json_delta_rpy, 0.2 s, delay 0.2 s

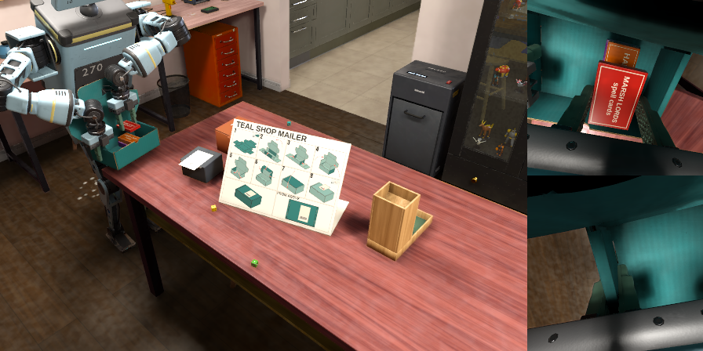R 403 -235 61, -14 -3 -99, -16 99 0, 9. L 393 -89 141, 0 0 -100, -17 99 0, 54. Base. Camera 1922 -837 1006, -58 57 -58, 72 70 -3

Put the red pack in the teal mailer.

{"right": {"grip": 0.00}, "left": {"position": {"x": -1.8, "y": -0.2, "z": -14.9}, "grip": 0.48}}
